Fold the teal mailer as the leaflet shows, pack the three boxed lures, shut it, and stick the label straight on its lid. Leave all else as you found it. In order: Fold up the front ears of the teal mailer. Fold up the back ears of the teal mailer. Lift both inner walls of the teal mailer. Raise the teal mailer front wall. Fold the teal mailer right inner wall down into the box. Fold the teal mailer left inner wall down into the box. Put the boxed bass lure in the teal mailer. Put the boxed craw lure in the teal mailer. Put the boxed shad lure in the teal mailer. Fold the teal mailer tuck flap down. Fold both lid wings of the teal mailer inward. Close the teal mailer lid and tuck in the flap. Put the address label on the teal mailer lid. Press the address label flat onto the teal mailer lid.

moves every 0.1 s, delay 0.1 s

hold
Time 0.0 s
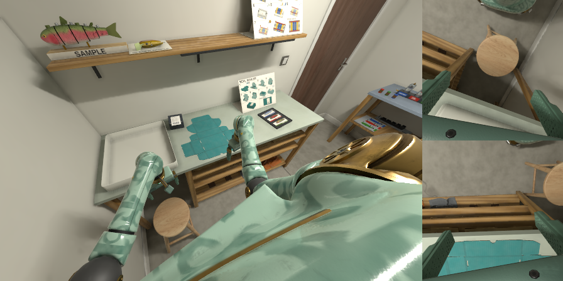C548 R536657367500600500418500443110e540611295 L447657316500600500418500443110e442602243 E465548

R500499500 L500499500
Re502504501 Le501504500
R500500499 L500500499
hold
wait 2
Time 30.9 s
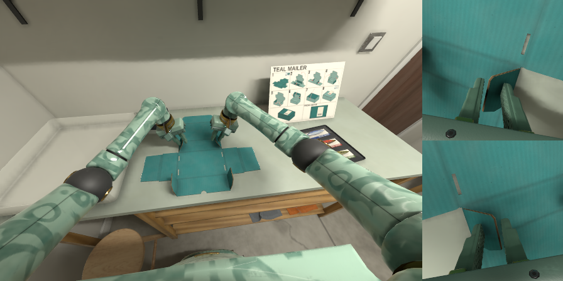C549 R503628363462593501408463487031e566579304 L468627359537593509408537492030e425585285 E494549

R488511498499499508500 L512511500501500492500
R493508498 L507508500501500495500
R498501499500500500500 L502502499500500500500
R507482500501501491500 L493483499499499509500
R514465501502501484500 L486465498498499517500
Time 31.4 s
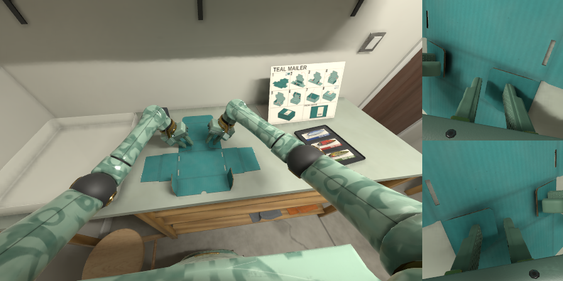C549 R499631363456590499411456487031e565579304 L472630359543590509411544492030e427586285 E494549

R516466499502501486500 L483466496499499514500
R519477497501501492500 L481477493499500508500
R530483492501500494500 L472484486499500506500
R542485487500500494540 L462485479499500506540
R552494481500500493540 L454494471499500507540
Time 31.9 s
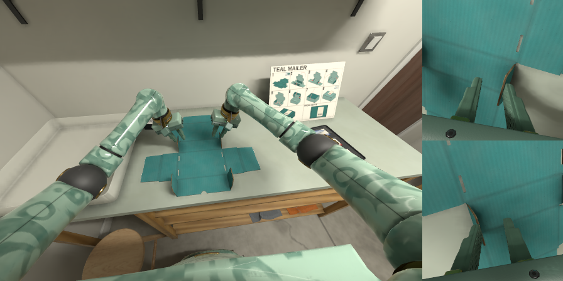C549 R511617361474596503404474487031e576573306 L460616355525596508404526491034e416582285 E494549

R556505478500500492540 L450505466498499508530
R554515474500501492520 L452515463498499508500
R549522472500501492500 L458521462498500507500
R541530473500500492500 L466529465499500507500e477515466
R531535477500500493500 L474534471499500507500
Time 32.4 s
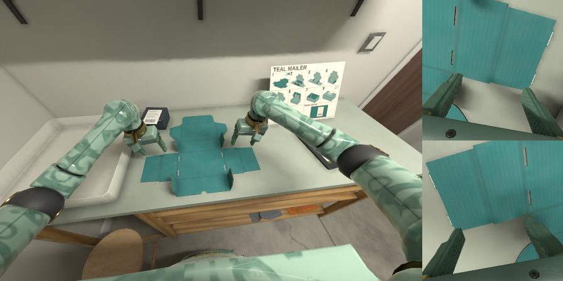C549 R539623348487599505401488488080e599576295 L436622337512599507401512489080e397587268 E494549

R519531486500500495500 L485532482499500506500
R509523495500500497500 L492524493499500504500
R503516499500500498500 L497516498
R500511499 L499510499
R500505499 L500505499
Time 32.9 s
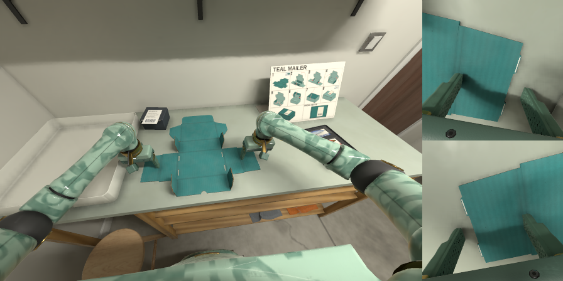C549 R546636344494600505401495488080e601580290 L430635330504600506401505489080e397591262 E494549

hold
hold
R497500499 L507501499
R494499498 L514500500
R490499497 L517500500
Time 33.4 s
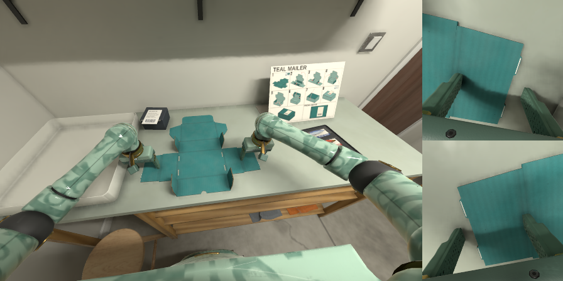C549 R545636343495600505401496488080e600580291 L431636330503600505401504489080e398591263 E494549

R489499498 L515499500
L510499500
R496499500
hold
hold
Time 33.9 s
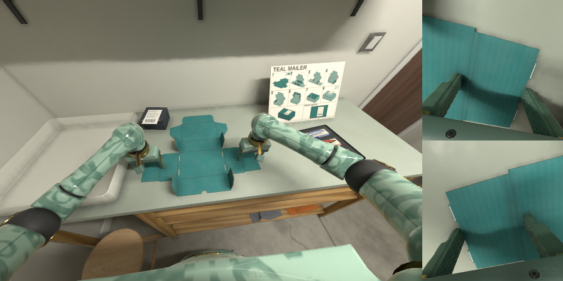C549 R543636343496600505401496488082e598581291 L435635330503600505401503489082e399592264 E494549

R496496499 L504497500
R496493499500500501500 L505494500500500499500
R495490499500500499500 L505490500500500501500
R493487498500500495500 L506487500500500504500
R491487498501501491500 L508487500499500509500
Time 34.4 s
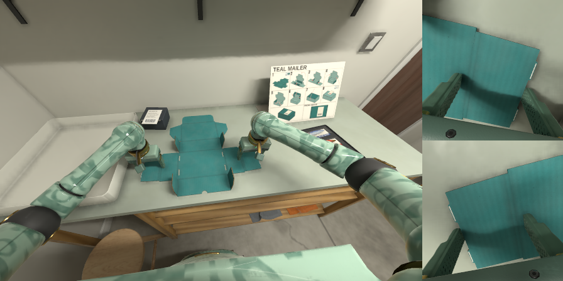C549 R542633343499600505401499489082e597579294 L436633331500600505401501489082e399590267 E494549

R490487499502501488500 L510487501498500513500
R488489499501501486500 L512488502498499514500
R488490499501501486500 L512490501499499513500
R491494499501500492500 L509494501500500507500e507489515
R496500499500500501500 L504500500500501500500e499495504
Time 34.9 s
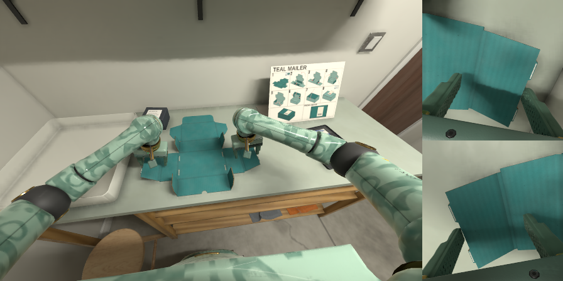C549 R539627343524597508404525491082e587573302 L439627331475597502404475487082e404583278 E494549

R505509499498499512500 L496508498501501488500
R512516500497499521500 L489515497502501479500
R512519500498499522500 L488519498502501478500
R509518500499499517500 L491518499502501483500
R503511500500500509500 L498511500501500491500
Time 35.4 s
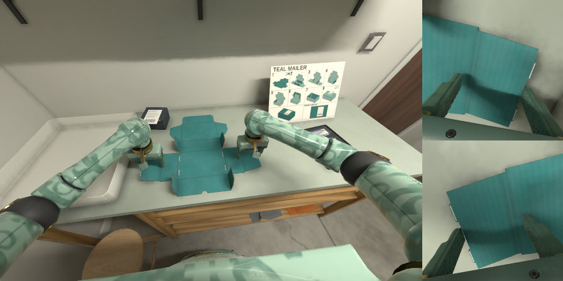C549 R543635343497600505401498488080e599579292 L435634330502600505401502489080e397589266 E494549

R496503500 L504503500
R493496499 L505496500
R495491499 L504491500501500500500
R493485498500499503500 L507485500501500498500
R491481498499499504500 L509481500500500496500
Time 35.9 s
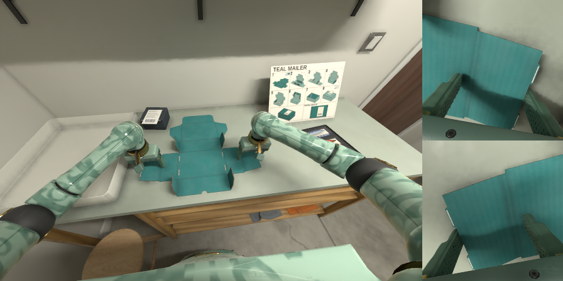C549 R542633343495600505401495489081e599579292 L436633331504600506401505489081e397588266 E494549

R488480498499500504500e498496504 L512480501500501496500
R486481498500500503500 L514482501500501497500
R487488498 L514487501
R490495498500500499477 L511494501500500500477
R492502499500500497500 L509502500500500502500
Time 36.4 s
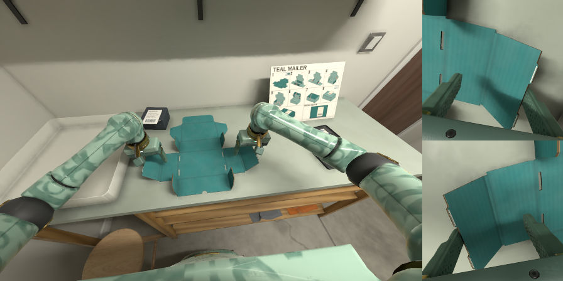C549 R536625342491599505401491488080e597577295 L442624331508599506401509489079e397585270 E494549

R494505499500500496460 L506506500500500504460
R500502500500500495460 L500502500499500505460
R505497501501501495471 L495497499499500506471
R504494500501500496500 L496494499
R502492500 L499491499e500497503
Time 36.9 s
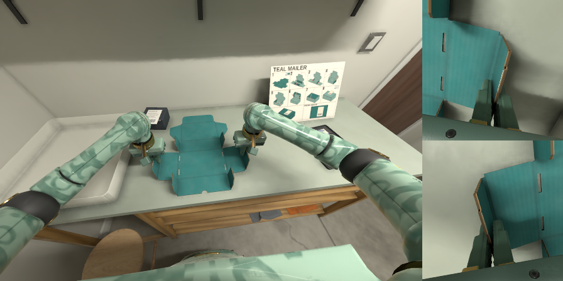C549 R535625342498600505401499489003e595576297 L443625331500600505401501489002e399584272 E494549

R498484500 L502483500e500493507
R493476499500501499500 L507477500e500487512
R486474498 L514475501e503484515
R480476497 L520476502
R477480497 L523480502
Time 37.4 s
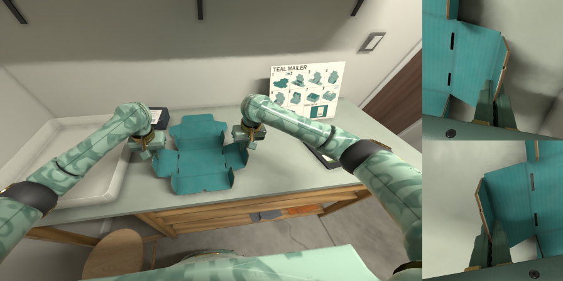C549 R532615342500600506401501489003e592569302 L447614332499600505401499488002e400578279 E494549

R476485497 L524485501
R477490497 L523490502
R480493497 L520493502
R488496498 L512496500
R496498499500500501540 L505498499500500500540
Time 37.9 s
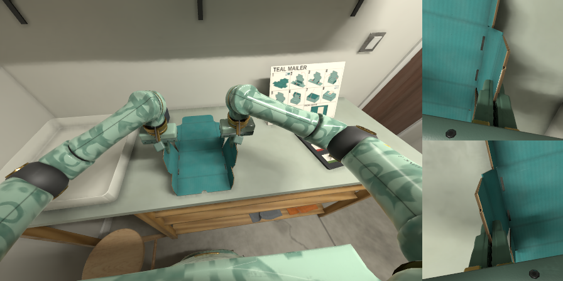C549 R520609340501600506401501489003e584566307 L458608333499600505401499488002e406573285 E494549

R499499500500500501540 L502500499500500500540
R500500500500500501523 L500499500501501499539
hold
R501499499 L499499499500501500500
R504492499500495499500 L497494499499505500500
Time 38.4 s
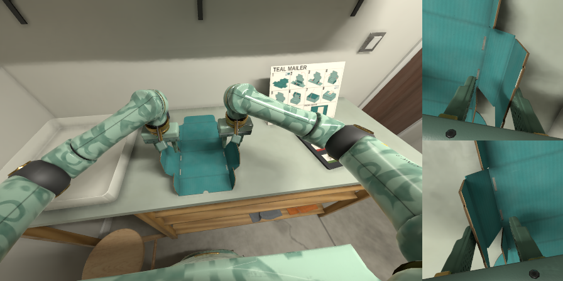C549 R520609340499600505401500488046e585566307 L458608333499600505401500489045e406573285 E494549

R506485499500488499500e504495501 L495488500499512500500e497496501
R502481492500479499500e503495501 L494482502500521501500e498493503
R495482483500471498534e500495502 L497481506500529501524e500486507
R482492472500466498500 L508489515499533501500e513490511
R470504463500465498500 L520500522498535501500e527497515
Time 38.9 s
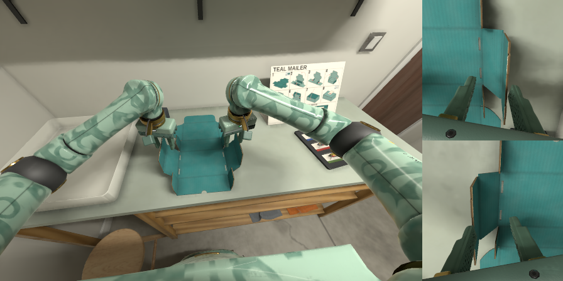C549 R519601335500600506411503454075e584564308 L457601335500600504403499525062e407569288 E494549

R464510460500465498500 L528507527499535501500
R462513461500465498500 L530510529500535501500
R461519465500465498500e464523497 L527517526500536501500
R460525471500465498500e461531490 L521524522500536501500
R460531477500465498500e460535484 L515533518499535501500
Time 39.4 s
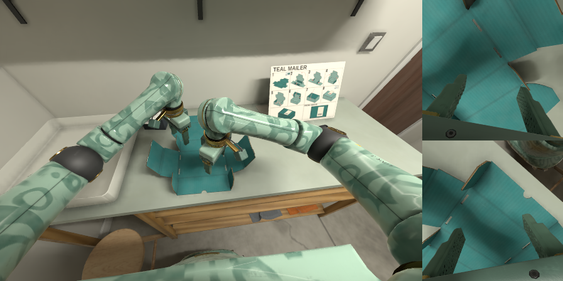C549 R499609315500600506459505409080e567575307 L470607349501600501440500580069e430573294 E494549

R461535482500466498500e463530483 L510539515500534501500
R467540486500472499500e470530479 L506544512501529501500
R475541490500479500500e478531475 L504545509501522501500
R487535494500488500500e488526477 L502537504501512500500
R496526498 L501527501501505500500
